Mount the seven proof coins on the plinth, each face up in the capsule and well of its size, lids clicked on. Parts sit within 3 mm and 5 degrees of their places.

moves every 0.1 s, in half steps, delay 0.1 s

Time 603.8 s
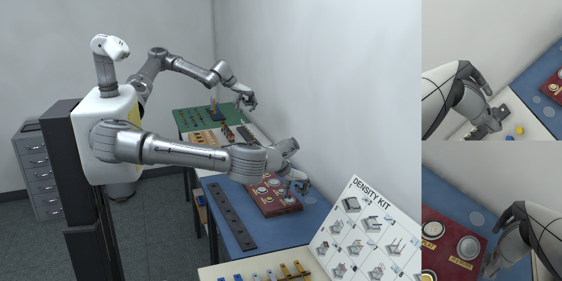C524 R573697543501600501598499519027t515521622i517580624m507548574r489544566e515614462 L532642648500600500400500495014t516471623i518428624m507453580r489456571e427580688

R572504416500508498500m500499504r500500503
R569508420498506498500
R564512425498506500500m500500501
R554512433500506500500
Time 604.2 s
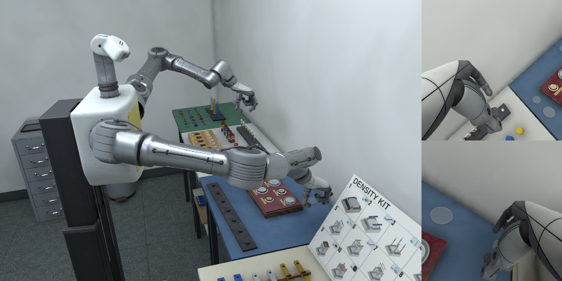C524 R588698527502600501599498515027t515521622i517580624m507547579r489543571e514614457 L532642648500600500400500495014t516471623i518428624m507453580r489456571e427580688

R538510450500504498500
R523506466
R512504482500502498500
R506500489
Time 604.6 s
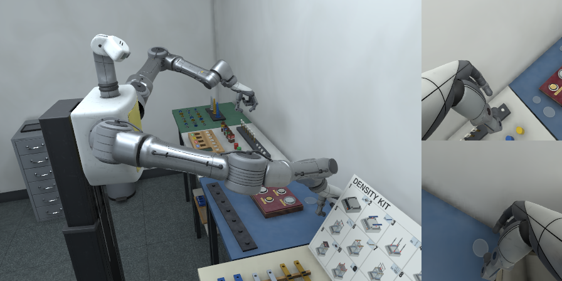C524 R597700516502600500599498512027t515521622i517580624m507547580r489543571e513617455 L532642648500600500400500495014t516471623i518428624m507453580r489456571e427580688

hold
R498498498
hold
hold
R500518502
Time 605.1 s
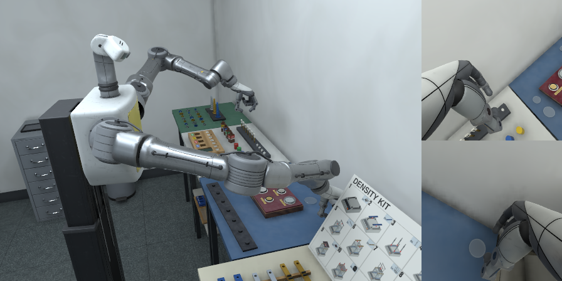C524 R599700515502600500599498511027t515521622i517580624m507547580r489543571e513617456 L532642648500600500400500495014t516471623i518428624m507453580r489456571e427580688

R501538506t500503499i500496499r500500499
R499548506t500501500i500498500r500500501
R500542502t500501500r500500501
R498532498t500504500i500496500m500500499r500500499
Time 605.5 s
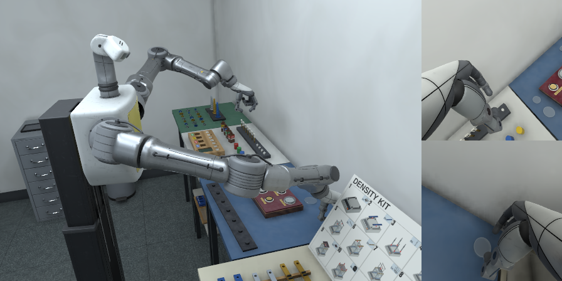C524 R599707516502600500599498511024t515522622i517578623m507547580r489543571e513622459 L532642648500600500400500495014t516471623i518428624m507453580r489456571e427580688

R498520500t500501500i500499500m500500501r500500499
R498510500i500501500
R496506497r500500501
R496502497
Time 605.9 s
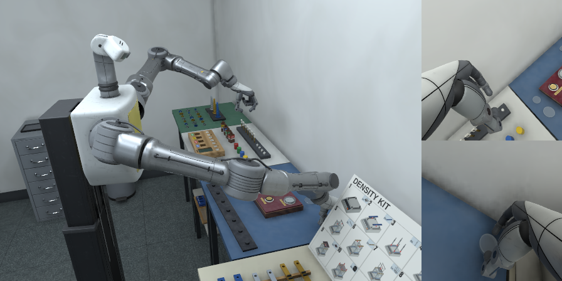C524 R599712516502600500599498511022t515524622i517577623m507547580r489543571e513625461 L532642648500600500400500495014t516471623i518428624m507453580r489456571e427580688

hold
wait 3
Rt500502500i500498500
R496498501t501505500i501495500
hold
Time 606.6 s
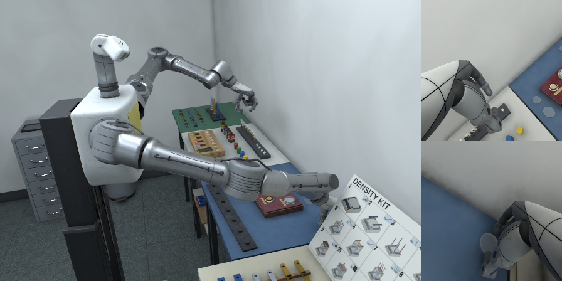C524 R599713516502600500599498511022t515524622i517577624m507547580r489544572e513625461 L532642648500600500400500495014t516471623i518428624m507453580r489456571e427580688

Rt501505500i501495500
Rt500502499i500497499m500500499r500500499
Rt500505499i500495498m500500497r500500497
Rt500505499m500500496
R498498498t501506499i501494498r500500497
R498496498m500500497r500500497
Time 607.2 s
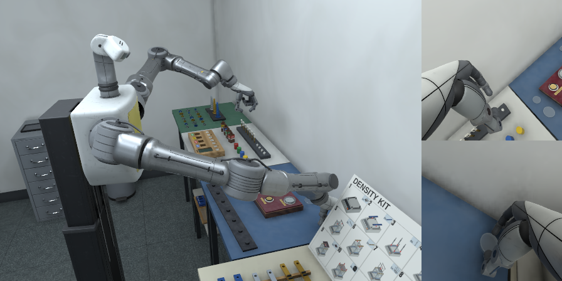C524 R599713517502600500599498511020t516525622i517576624m507547578r489544569e513625462 L532642648500600500400500495014t516471623i518428624m507453580r489456571e427580688

Rt501507498i501493498m500500497r500500497
R496494499
R496492499t500508498i501492498m500500497r500501497
R496490497t501509498i502491497m500500497
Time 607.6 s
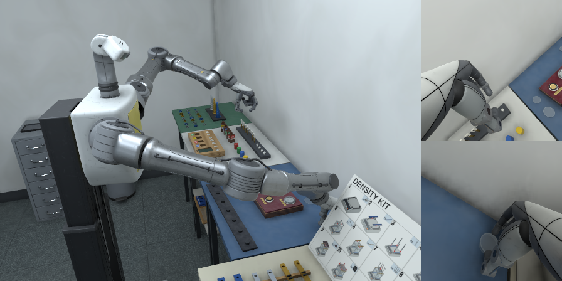C524 R599712517502600500599498511020t516525622i517576624m507547574r489544566e513625462 L532642648500600500400500495014t516471623i518428624m507453580r489456571e427580688

R496488497t500508499i501492498m500500497r500501497
R496486497t501505499i501495498m500500497r500501498
R496478499t500504499m500501499
R496472501r500500501
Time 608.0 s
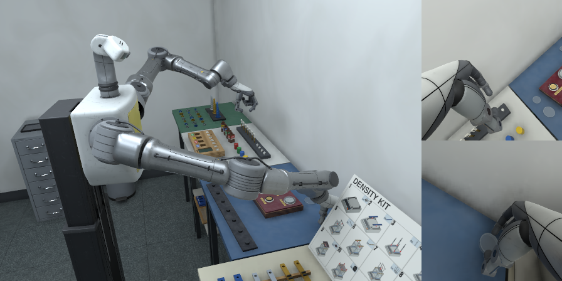C524 R599710517502600500599498511020t516526623i517576624m507547571r489545562e513624461 L532642648500600500400500495014t516471623i518428624m507453580r489456571e427580688

R491462506i500496499m500500502
R481456515500498500500
R465450534500496500500
R449452553500494500500
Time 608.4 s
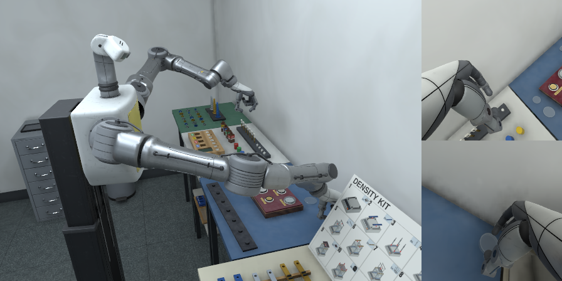C524 R598704518502600500599498512020t516525622i517576624m507547571r489545563e514619458 L532642648500600500400500495014t516471623i518428624m507453580r489456571e427580688

R435464573500494502500t501505499i501495499
R427476581500494502500t501506499i501494498m500501499
R424486585500494502500t500507499i501493498m500501498r500501499e506498530
R424490585502492500500t501508498i501492497m500501497r500501498
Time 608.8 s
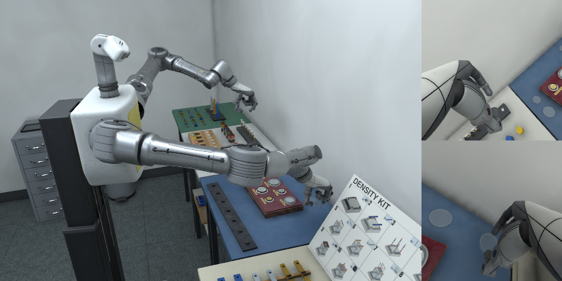C524 R586696532502600501599498516020t516525622i517576624m507548572r489545563e515613459 L532642648500600500400500495014t516471623i518428624m507453580r489456571e427580688

R422494585502492500500t500508498
R422496585500492500500t501509498i502491497m500500498r500501498
R422498586500492502500t500508498i501492497
R424500587500492502500t501507498i501493498
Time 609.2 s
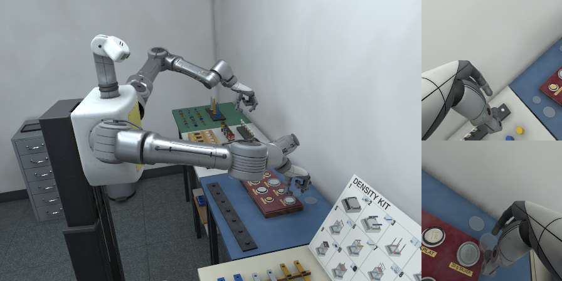C524 R570695550502600501598497521020t516526622i517576624m507548569r489546561e516613466 L532642648500600500400500495014t516471623i518428624m507453580r489456571e427580688

R424502585500494502500t501506498i501494498
R424506585500494500500t501505499i501495499m500500501
R424506585502492500500t500504499m500500502r500499502
R425506583502492500500m500499503
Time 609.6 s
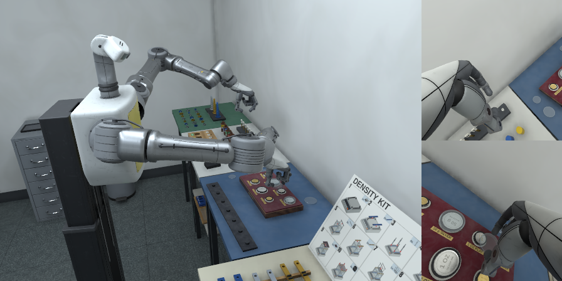C524 R555696568502600501597498525020t516526622i517576624m507548568r489547560e517614479 L532642648500600500400500495014t516471623i518428624m507453580r489456571e427580688

R428506577502492500500t500505499r500499502
R435508571500494500500
R451506553500496500500
R467502534r500500501
